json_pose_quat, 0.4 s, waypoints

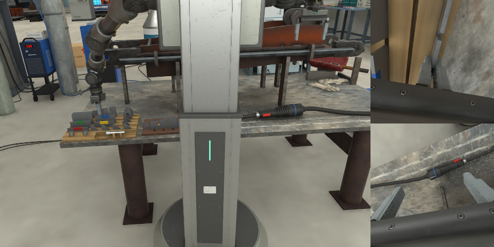R 355 -462 463, 0 0 -100, 0 100 0, 110. L 435 634 56, 0 0 -100, 99 13 0, 6. Base. Camera -1046 3 678, 90 8 -42, 7 -100 -4
{"right": {"position": [0.355, -0.462, 0.463], "rotation": [0.000, 0.000, 1.000, 0.000], "gripper": 0.110}, "left": {"position": [0.435, 0.634, 0.056], "rotation": [0.002, -0.660, -0.751, 0.002], "gripper": 0.006}, "base": [0.000, 0.000, 0.000]}

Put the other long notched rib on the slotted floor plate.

{"right": {"position": [0.356, -0.461, 0.463]}, "left": {"position": [0.435, 0.634, 0.059], "rotation": [0.002, -0.660, -0.751, 0.001], "gripper": 0.000}}
